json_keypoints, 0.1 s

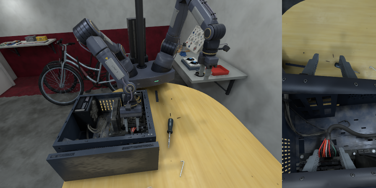R 519 -196 67, 40 -8 -91, -17 -99 1, 47. L 443 237 272, 0 0 -100, 98 -17 0, 50. Base. Camera 1000 -242 633, -80 17 -58, 24 97 -5
{"right": {"points": [470.4, -186.7, 176.8, 524.5, -163.5, 67.0, 513.1, -229.3, 67.8]}, "left": {"points": [442.0, 237.0, 391.8, 476.9, 231.1, 271.9, 408.2, 243.2, 271.6]}, "base": [0.0, 0.0, 0.000]}

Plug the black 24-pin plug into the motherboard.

{"right": {"points": [471.3, -186.0, 177.5, 526.0, -165.3, 68.2, 515.6, -226.1, 68.9]}, "left": {"points": [442.0, 237.2, 391.4, 476.9, 231.3, 271.6, 408.1, 243.3, 271.3]}}
